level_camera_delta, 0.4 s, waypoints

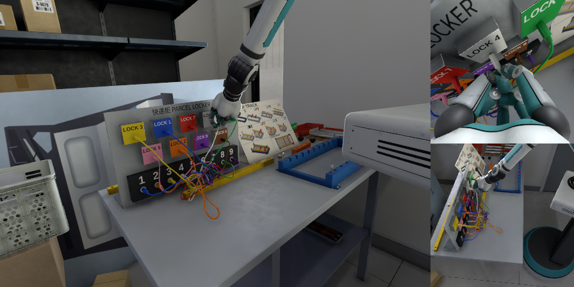R 2 155 826, -32 73 60, 55 66 -52, 26, tips 0 17 121, 8 -3 147, -15 -21 74, 13 -14 97, -9 -3 147. Base. Camera 386, -2 27 96, 100 7 0

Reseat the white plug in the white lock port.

R497494505500500500507t500511482i488501493m502502515r500498496l518500489 B500500500
